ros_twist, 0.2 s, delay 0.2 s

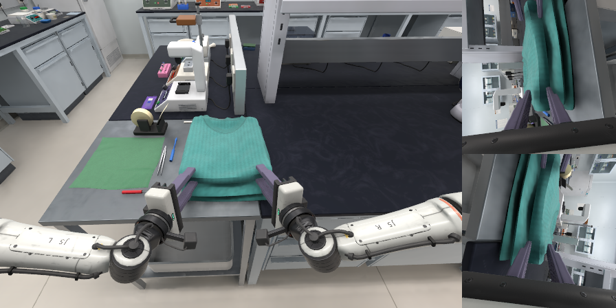R 523 -86 921, 91 28 -30, 30 4 95, 36. L 511 115 922, 93 -24 -30, -32 -5 -95, 36. Base. Head 0 45. Camera 151 0 1375, 71 0 -70, 0 -100 0

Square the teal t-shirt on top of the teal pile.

right_twist: {linear: {x: 0.000, y: 0.000, z: 0.000}, angular: {x: 0.00, y: 0.00, z: 0.00}}
right_gripper: {position: 0.036}
left_twist: {linear: {x: 0.000, y: 0.000, z: 0.000}, angular: {x: 0.00, y: 0.00, z: 0.00}}
left_gripper: {position: 0.036}
cmd_vel: {linear: {x: 0.000, y: 0.000}, angular: {z: 0.00}}
head: {pan: 0.00, tilt: 0.00}
